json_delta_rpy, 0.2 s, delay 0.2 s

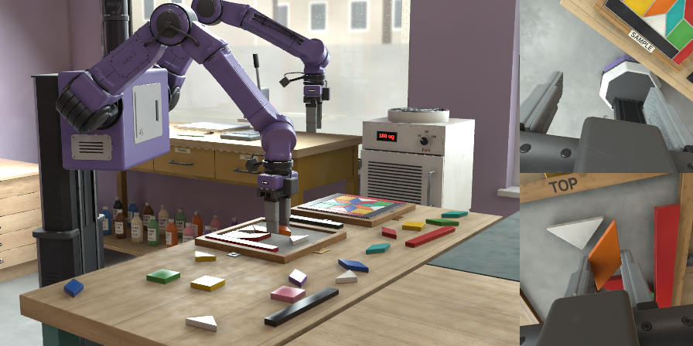R 524 -218 50, 0 0 -100, -41 -91 0, 33. L 530 295 224, 0 0 -100, 0 -100 0, 94. Base. Camera 833 -1747 445, -22 96 -17, 98 22 -1

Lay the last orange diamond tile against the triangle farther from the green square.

{"right": {"grip": 0.30}}
